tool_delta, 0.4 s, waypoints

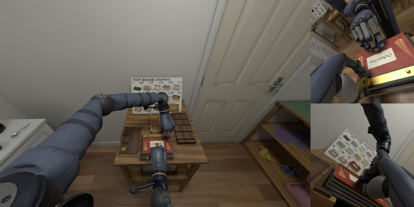R -2 555 283, -2 69 72, -2 -72 69, 0, tips 12 49 121, 21 50 125, 3 53 127, -13 46 121, -28 49 109. L 57 545 378, 0 100 -1, -30 1 95, 20, tips 10 -28 124, 26 -60 125, 10 -66 126, -10 -43 56, -22 -42 51. Base. Camera 631, 0 63 78, 100 0 0

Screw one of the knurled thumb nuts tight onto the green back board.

R499498502500500500500t503499500i500494498m501494498r500501501l500501500 L497501500499500500511t503504501i499490500m498497500r500501504l501502505 B500500500
